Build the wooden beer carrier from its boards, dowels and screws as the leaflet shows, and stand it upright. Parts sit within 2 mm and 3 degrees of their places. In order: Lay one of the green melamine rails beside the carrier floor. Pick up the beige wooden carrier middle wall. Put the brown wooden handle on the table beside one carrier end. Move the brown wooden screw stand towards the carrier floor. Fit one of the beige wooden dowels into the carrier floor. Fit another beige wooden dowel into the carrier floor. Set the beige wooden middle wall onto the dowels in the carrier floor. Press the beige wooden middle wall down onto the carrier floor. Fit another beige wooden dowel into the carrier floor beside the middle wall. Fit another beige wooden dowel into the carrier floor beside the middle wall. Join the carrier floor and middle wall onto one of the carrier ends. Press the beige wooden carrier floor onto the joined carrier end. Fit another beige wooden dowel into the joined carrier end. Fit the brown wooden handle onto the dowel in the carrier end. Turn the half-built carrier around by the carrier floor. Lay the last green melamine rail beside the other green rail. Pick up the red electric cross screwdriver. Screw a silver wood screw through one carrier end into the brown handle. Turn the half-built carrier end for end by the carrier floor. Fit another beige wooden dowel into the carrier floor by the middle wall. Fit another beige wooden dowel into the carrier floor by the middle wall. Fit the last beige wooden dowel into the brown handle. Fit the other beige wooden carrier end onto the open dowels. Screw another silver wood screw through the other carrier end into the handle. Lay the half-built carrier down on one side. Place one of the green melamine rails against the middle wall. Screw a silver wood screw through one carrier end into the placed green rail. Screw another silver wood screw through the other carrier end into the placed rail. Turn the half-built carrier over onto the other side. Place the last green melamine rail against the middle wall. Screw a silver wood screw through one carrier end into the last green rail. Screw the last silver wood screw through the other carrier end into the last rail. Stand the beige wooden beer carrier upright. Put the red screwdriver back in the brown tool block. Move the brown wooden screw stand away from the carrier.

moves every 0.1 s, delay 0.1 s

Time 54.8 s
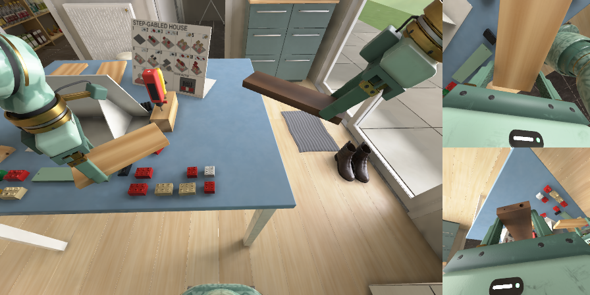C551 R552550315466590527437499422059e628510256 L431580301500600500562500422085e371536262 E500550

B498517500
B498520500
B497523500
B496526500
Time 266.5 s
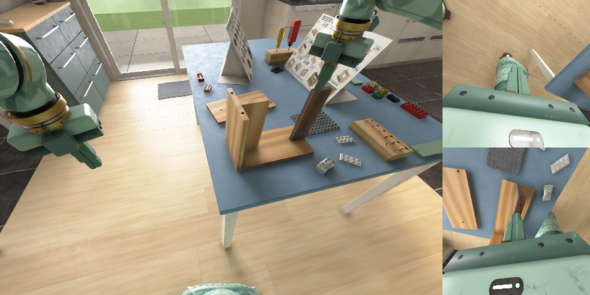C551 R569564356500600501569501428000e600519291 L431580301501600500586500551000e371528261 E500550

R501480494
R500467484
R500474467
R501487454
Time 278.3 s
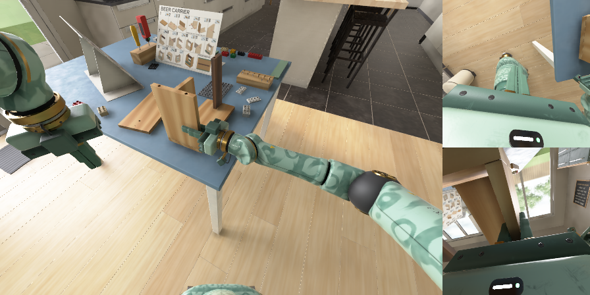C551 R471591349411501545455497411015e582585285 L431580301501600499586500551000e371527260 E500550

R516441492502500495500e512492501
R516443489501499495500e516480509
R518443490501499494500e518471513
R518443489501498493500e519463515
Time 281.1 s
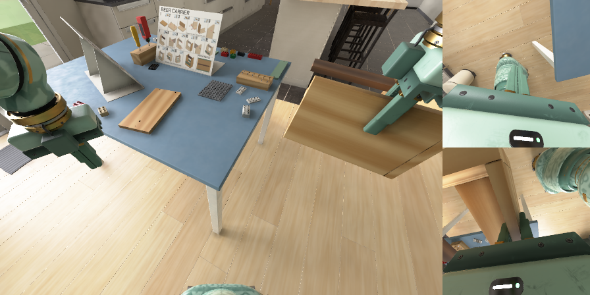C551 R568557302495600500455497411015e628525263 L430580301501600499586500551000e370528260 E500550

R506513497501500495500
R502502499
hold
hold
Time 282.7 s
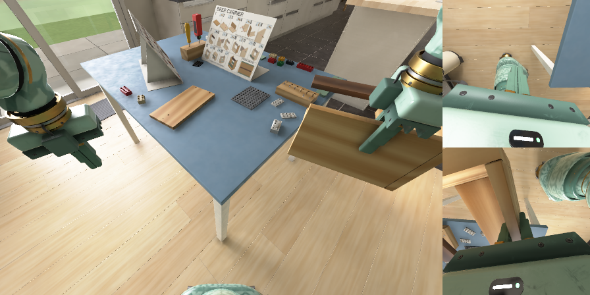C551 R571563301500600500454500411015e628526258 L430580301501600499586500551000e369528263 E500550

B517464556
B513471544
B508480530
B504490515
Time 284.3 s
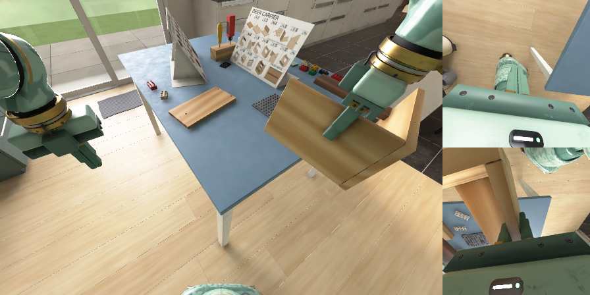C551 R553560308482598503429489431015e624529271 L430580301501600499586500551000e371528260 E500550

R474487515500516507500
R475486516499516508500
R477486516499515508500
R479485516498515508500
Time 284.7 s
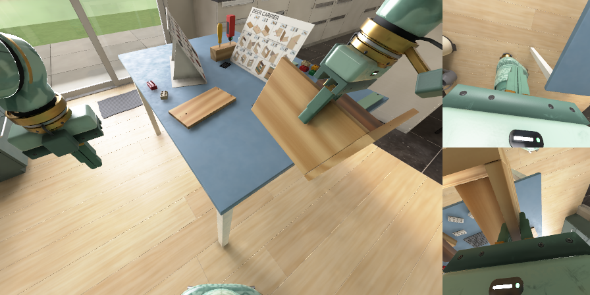C551 R541555315467594506416474453015e618532279 L430580301501600499586500551000e371528260 E500550

R480484517497515508500
R482485517497515508500
R484485518496515508500
R486485518495515508500
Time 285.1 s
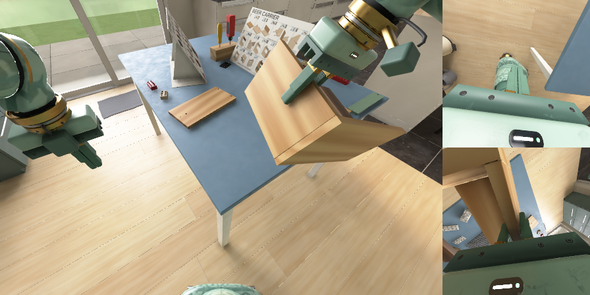C551 R533550323454589509413458475015e613534284 L430580301501600499586500551000e371528260 E500550

R487485519495514508500
R489485519495514508500
R491486518493514509500e493502506
R492487518492513509500e492503506
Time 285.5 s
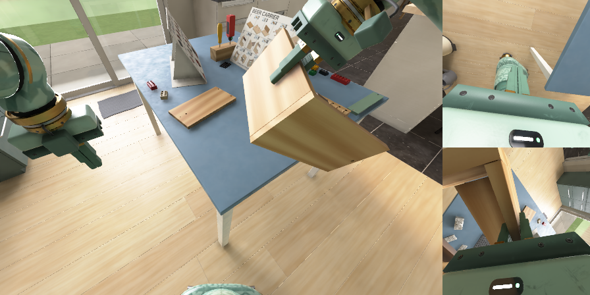C551 R528545330445583512417445495015e610536287 L430580301501600499586500551000e371528260 E500550

R494487519492513509500e492503506
R495488518492513509500e493503505
R496490517491512509500e494505504
R498491518490512509500e494505504
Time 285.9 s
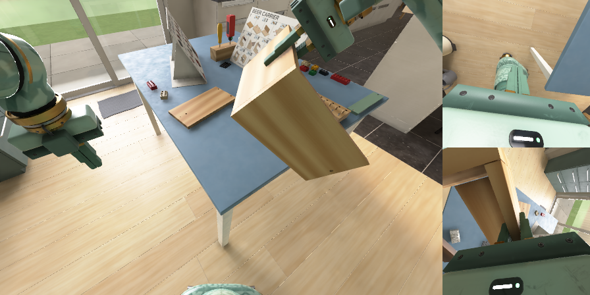C551 R525541339434574514428433518015e607538289 L430580301501600499586500551000e371528260 E500550

R499492518489511510500e494505504
R500493517489511510500e495507503
R501495517489511510500e494508503
R501496516488510510500e495508502
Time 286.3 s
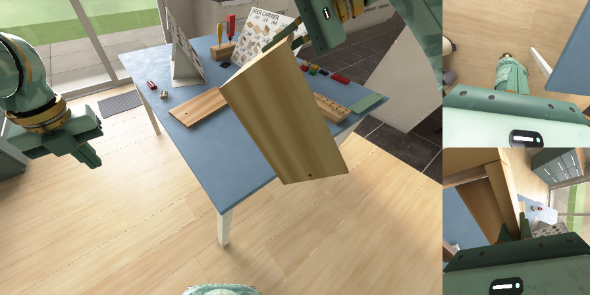C551 R525538347425565516445426539015e605542291 L430580301501600499586500551000e371528260 E500550

R501498515488509511500e495509502
R502500515487509511500e496510501
R503501515487509511500e496510501
R502502513486508511500e495511501
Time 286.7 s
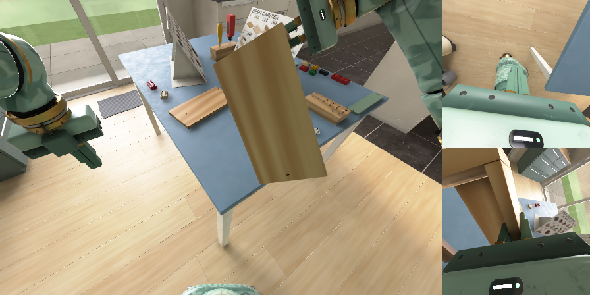C551 R525539355417554517464427558015e602547292 L430580301501600499586500551000e371528260 E500550

R502504513486508511500e495512500
R502506512485507512500e495513500
R502508511485507512500e494514500
R500509511485506512500e493515500
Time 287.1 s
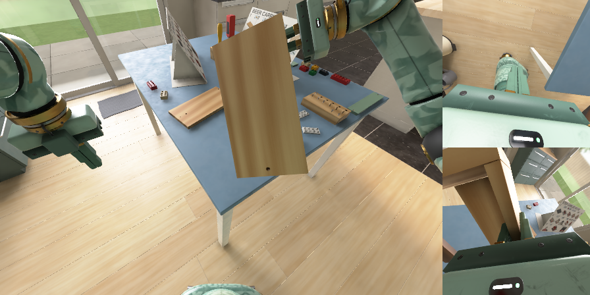C551 R526541361411542518484435574015e600552292 L430580301501600499586500551000e371528260 E500550

R499510510485506512500e493515500
R499512509484505512500e493515499
R499513508484504513500e492516499
R497515507484504513500e491517499
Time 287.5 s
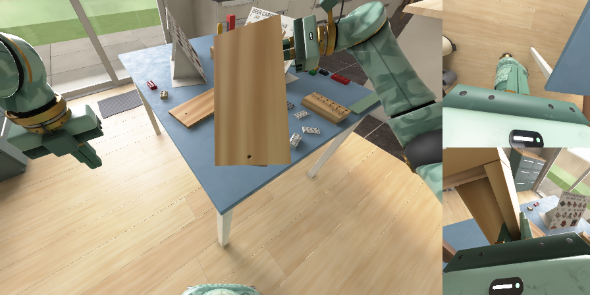C551 R526547366406530519501450587015e598559292 L430580301501600499586500551000e371528260 E500550

R495515507484504513500e490518499
R494516506484503513500e489518498
R493517505483502513500e487517498
R492519504483502513500e486518497
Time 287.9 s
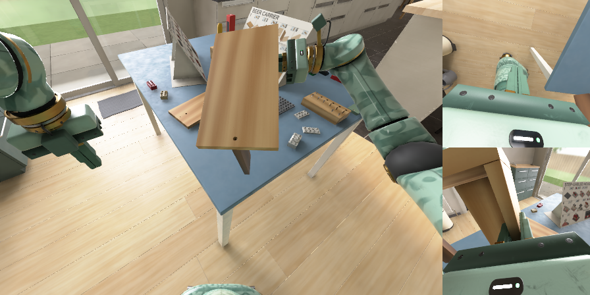C551 R524555369403517519513470595015e594566291 L430580301501600499586500551000e371528260 E500550

R490524502484501513500e485520496
R490533501485501512500e484521495
R492540501489500509500e485519495
R495544500493500506500e486516496
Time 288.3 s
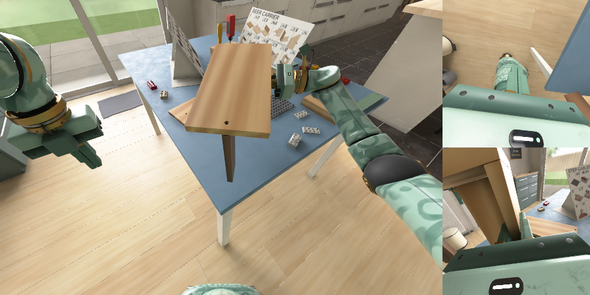C551 R520570371402503518518493598015e586576290 L430580301501600499586500551000e371528260 E500550

R498540499495500503500e489511497
R499529499e492507498
R500514499e495503499
R500503499e498502499
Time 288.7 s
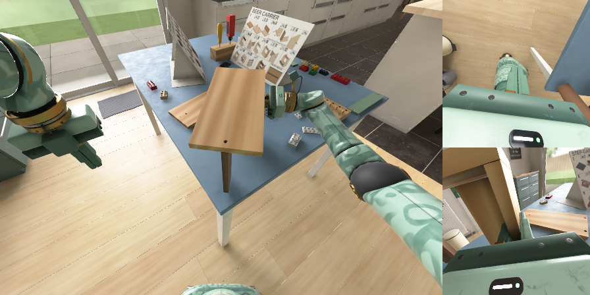C551 R519584371402502518518496598015e582580289 L430580301501600499586500551000e371528260 E500550

hold
R500497498496500503500
R500497499495500504500
hold
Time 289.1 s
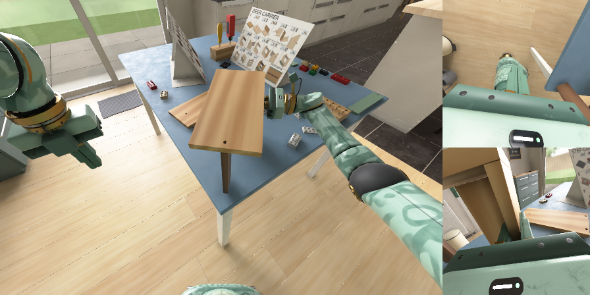C551 R519584371402502518518497598015e582580289 L430580301501600499586500551000e371528260 E500550

hold
R500497499497500502500
hold
R500502499496500503500
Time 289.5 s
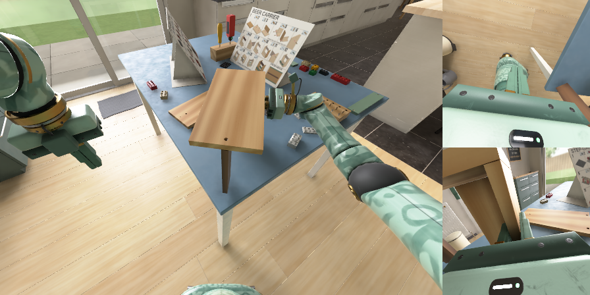C551 R519584371402501518518499598015e582580289 L430580301501600499586500551000e371528260 E500550

R500510499495500504500
R500515499495500504500
R500513500
R500508500
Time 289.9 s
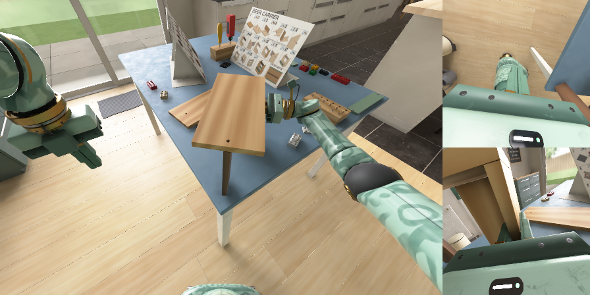C551 R519590371402498518518502598015e579580289 L430580301501600499586500551000e371528260 E500550

R500502499
hold
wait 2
R501503499499500500522
hold
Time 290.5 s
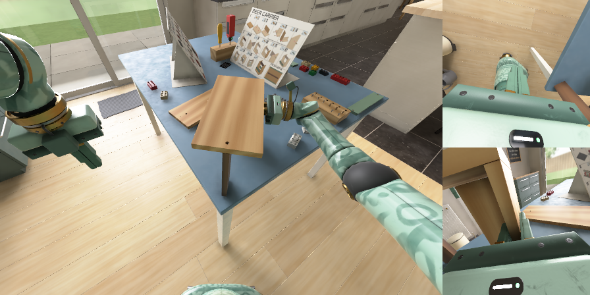C551 R519590371402499518518502598015e579580290 L431580301501600499586500551000e371528260 E500550

hold
hold
R501498499499500499500
R505496499499500495500
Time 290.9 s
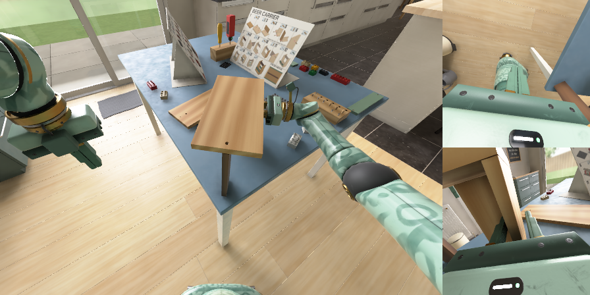C551 R519591371402499518518502598037e579580290 L430580301501600499586500551000e371528260 E500550

R510494498498500490500
R513491497498500486500
R515490496497500484500
R516489497497500484500
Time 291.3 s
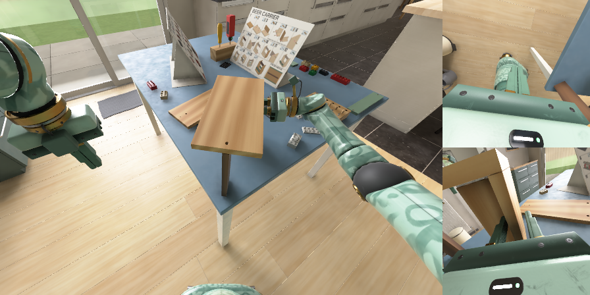C551 R523588370403515518518503598037e588577289 L430580301501600499586500551000e371528260 E500550

R517490497497500484500
R517489497497499483500
R517489496497499483500
R516489496497499484500
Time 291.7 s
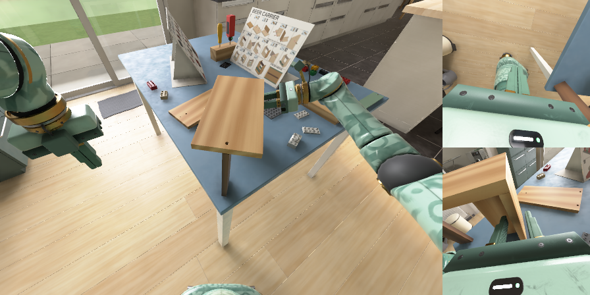C551 R529584369408536516519503598037e593571289 L430580301501600499586500551000e371528260 E500550

R514491497497499486500
R511492498498499489500
R510494492499500491500
R511497483499500490500
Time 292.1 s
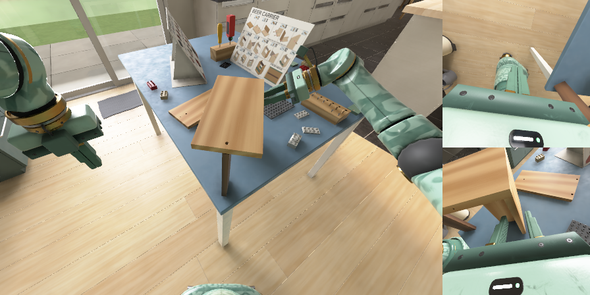C551 R536580368418555514518503598037e599562290 L430580301501600499586500551000e371528260 E500550

R515499471498500488500
R519500462497499485500
R522500457497499482500
R523499456497499481500
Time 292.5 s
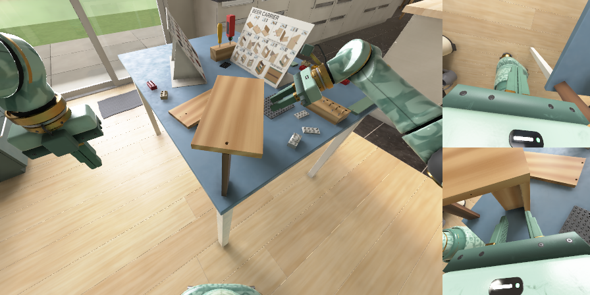C551 R541580358428568512519502598037e608560285 L430580301501600499586500551000e371528260 E500550

R523498455497500482500
R523498455496499482500
R523498454496499481500
R523498455496499481500
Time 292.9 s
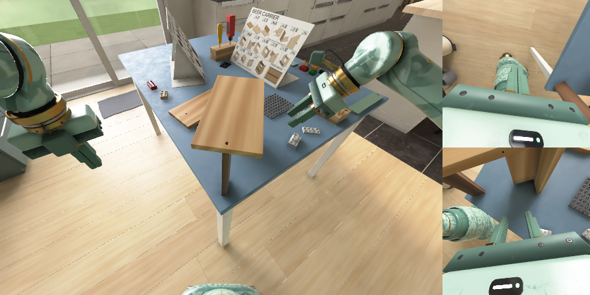C551 R552580337452587509519501598037e621551274 L430580301501600499586500551000e371528260 E500550

R523497455496499481500
R524497455496499481500
R524497455496499482500
R523496456496500482500
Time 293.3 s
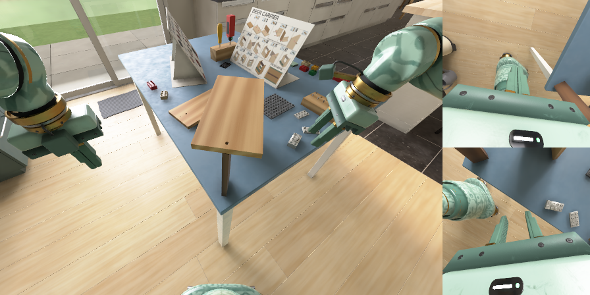C551 R562579318477597505519500598037e627544267 L430580301501600499586500551000e371528260 E500550

R520496461496500484500
R516497469497499487500
R511498479498499491500
hold
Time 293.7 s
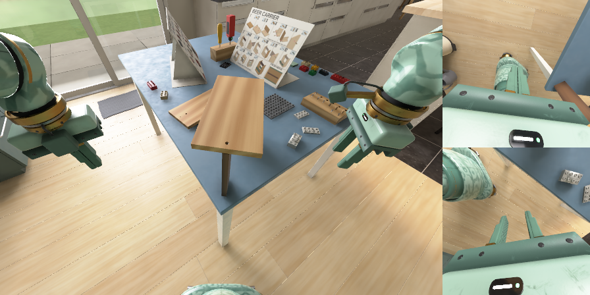C551 R570578303498600501519499598037e630540263 L430580301501600499586500551000e371528260 E500550

R501499497
hold
hold
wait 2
R500499501
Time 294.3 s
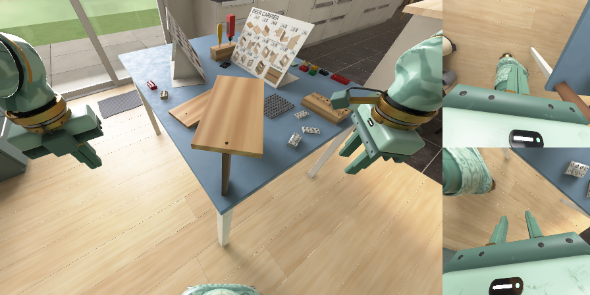C551 R571578302500600500518500598037e630539263 L430580301501600500586500551000e371528260 E500550

hold
hold
hold
B499498503
B496493509
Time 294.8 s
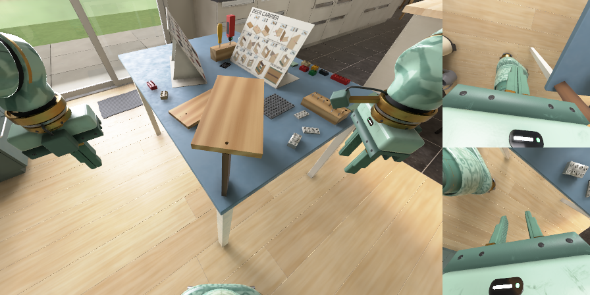C551 R571578302500600500518500598037e630539263 L430580301501600500586500551000e371528260 E500550

B492487518
R501500499500500500500 B489480528
B485473537
B482466545
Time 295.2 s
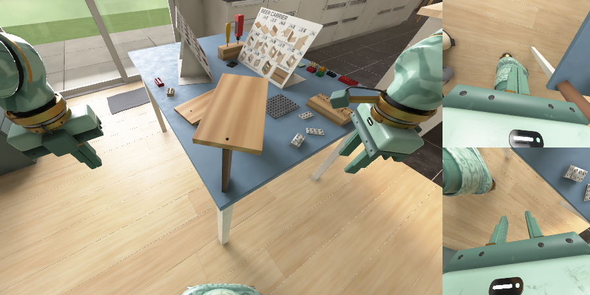C551 R571578302500600500518500598037e630539262 L431580301501600499586500551000e370528263 E500550

B479461551
B477457557
B476454561
R500499499 B475453563
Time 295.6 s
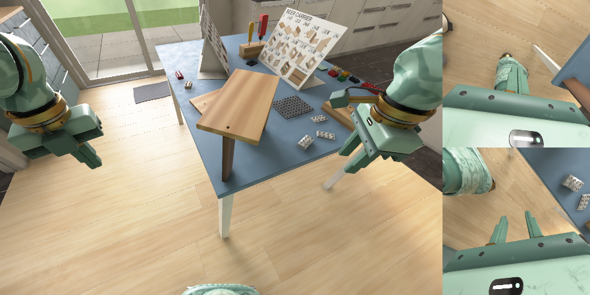C551 R571578302500600500518500598037e630539263 L431580301501600500586500551000e371528261 E500550

B474452564
B475452563
B476454561
B477457557
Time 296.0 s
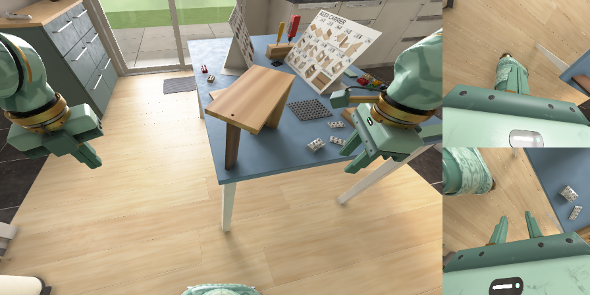C551 R571578302500600500518500598037e629539262 L431580301501600500586499551000e370528265 E500550

B479462551
B482467544
B485473536
B488480527
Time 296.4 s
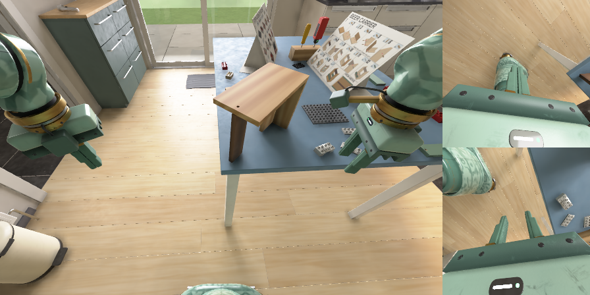C551 R571578302500600500518500598037e630539263 L430580301501600500586500551000e370528261 E500550

B492487518
B496494508
B499497502
B500495500
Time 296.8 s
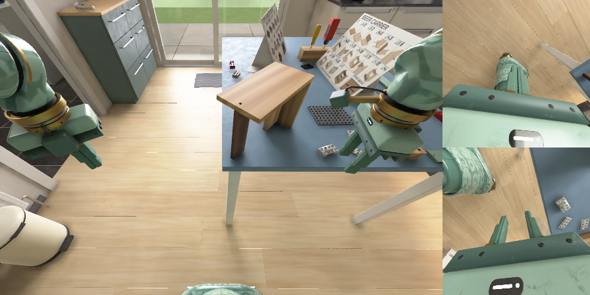C551 R571578302500600500518500598037e630539263 L431580301501600500586500551000e371528260 E500550

B501491500
B501487500
B500482500
B500478500
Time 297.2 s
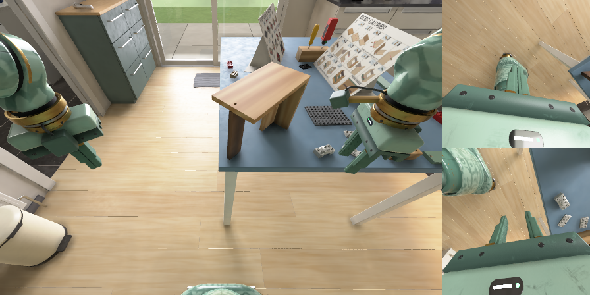C551 R571578302500600500518500598037e629539263 L431580301501600500586500551000e370528260 E500550

B500475500
B500471500
B500467501
B500463501
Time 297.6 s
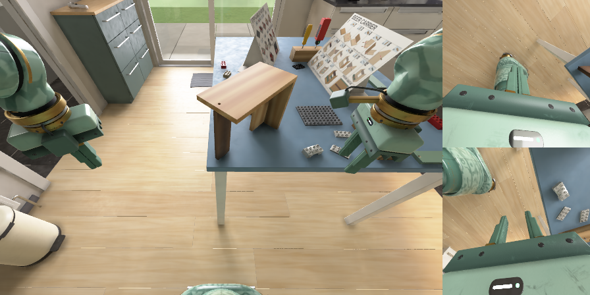C551 R571578302500600500518500598037e630539263 L431580301501600500586500551000e371528260 E500550

B500459500
B500455500
B500453501
B500450501
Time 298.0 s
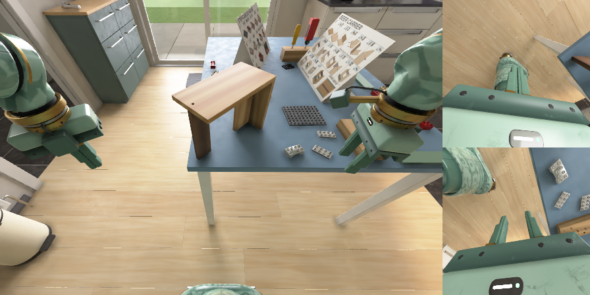C551 R571578302500600500518500598037e627539263 L430580301501600500586500551000e368528260 E500550

B500447501
B500444501
B500441501
B500439501
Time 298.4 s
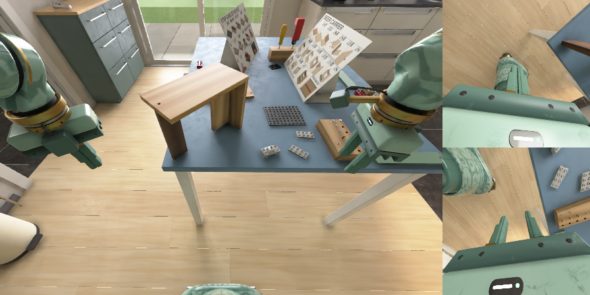C551 R571578302500600500518500598037e627539263 L430580301501600500586500551000e368528260 E500550

B500437501
B500436501
B500434501
B500432501
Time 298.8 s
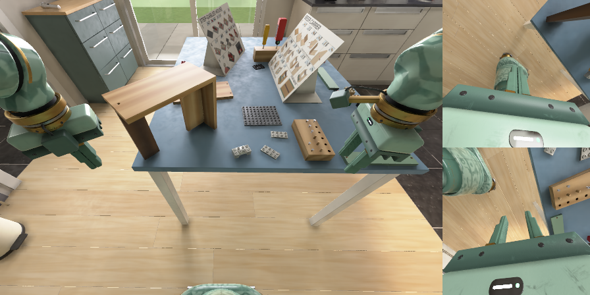C551 R571578302500600500518500598037e630539263 L431580301501600500586500551000e371528260 E500550

B500431501
B500430501
B500430501
B500430501
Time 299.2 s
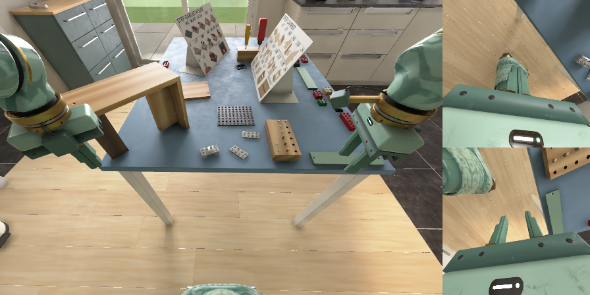C551 R571578302500600500518500598037e630539263 L430580301501600500586500551000e370528260 E500550

B500429501
B500429501
B501429501
B501430502
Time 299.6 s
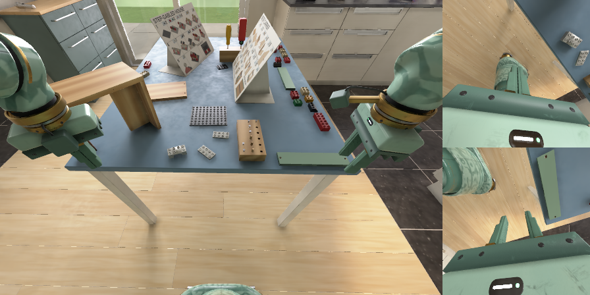C551 R571578302500600500518500598037e626539263 L430580301501600500586500551000e367528260 E500550

B500431501
B500432501
B500434501
B500435501
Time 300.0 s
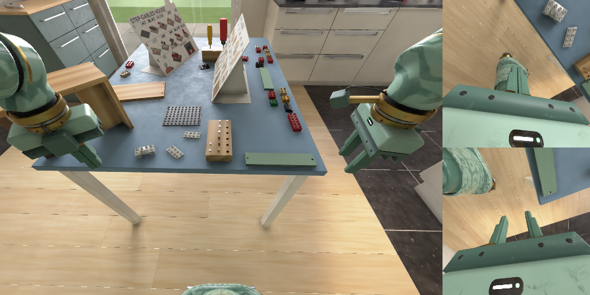C551 R571578302500600500518500598037e630539263 L430580301501600500586500551000e370528260 E500550

B500436501
B500438501
B500441501
B500443501
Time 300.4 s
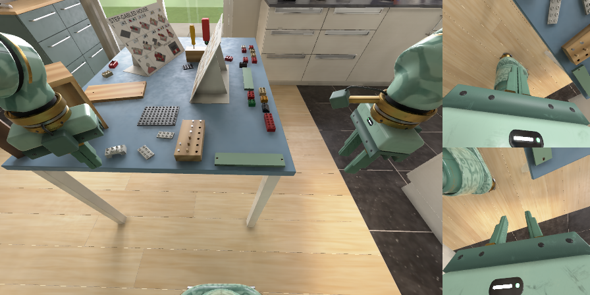C551 R571578302500600500518500598037e626539263 L430580301501600500586500551000e367528260 E500550

B500446501
B500449501
B500452501
B500455501
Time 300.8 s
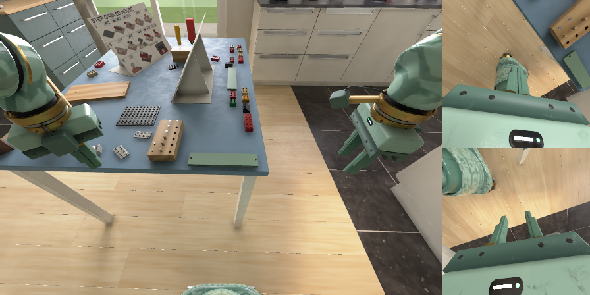C551 R571578302500600500518500598037e627539263 L430580301501600500586500551000e368528260 E500550

B500459500
B500462500
B500465501
B500469501
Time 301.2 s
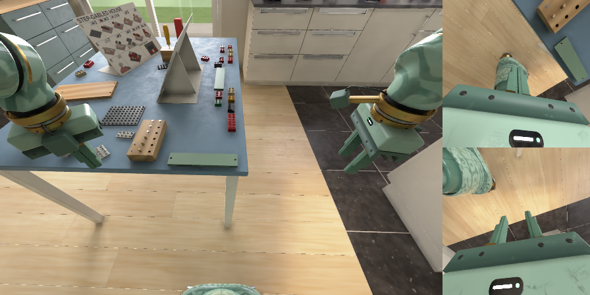C551 R571578302500600500518500598037e628539263 L430580301501600500586500551000e369528260 E500550

B500473500
B500477500
B500481500
B500485500
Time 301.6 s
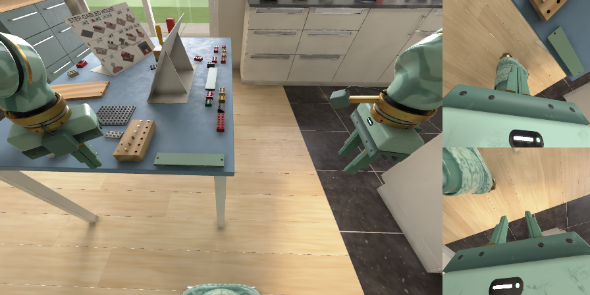C551 R571578302500600500518500598037e630539263 L430580301501600500586500551000e370528260 E500550

B500489500
B500494500
B500497501
B500497504
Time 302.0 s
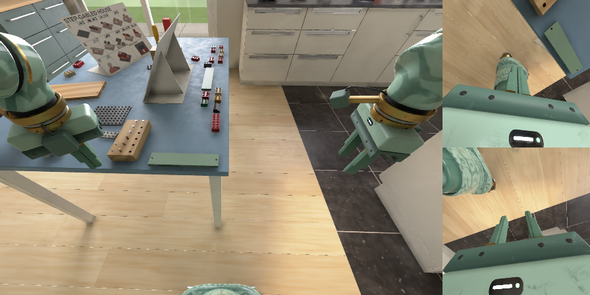C551 R571578302500600500518500598037e630539263 L430580301501600500586500551000e371528260 E500550

B500493508
B500488514
B500483520
B501478525
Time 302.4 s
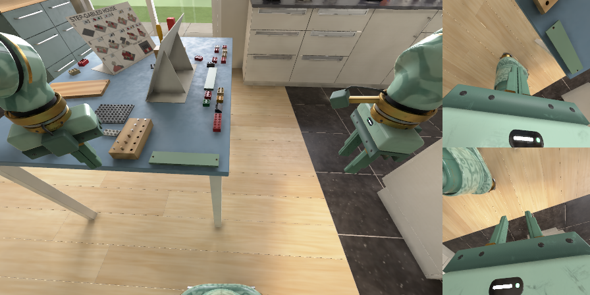C551 R571578302500600500518500598037e629539262 L430580301501600500586500551000e370528261 E500550

B501473531
B501468536
B501464541
B502459546
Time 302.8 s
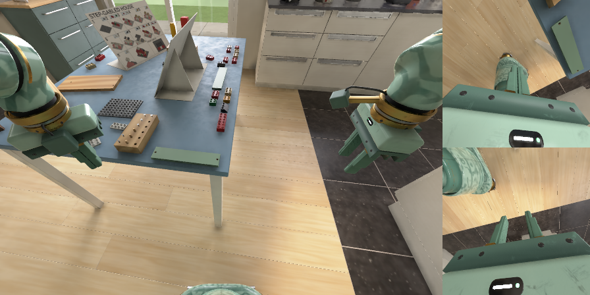C551 R571578302500600500518500598037e630539263 L430580301501600500586500551000e371528260 E500550

B502455551
B502451555
B503448559
B503445563
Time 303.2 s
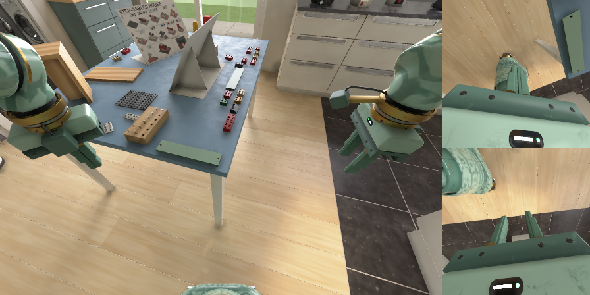C551 R571578302500600500518500598037e628539261 L430580301501600500586500551000e369528263 E500550

B503442567
B504440568
B504437571
B504435574
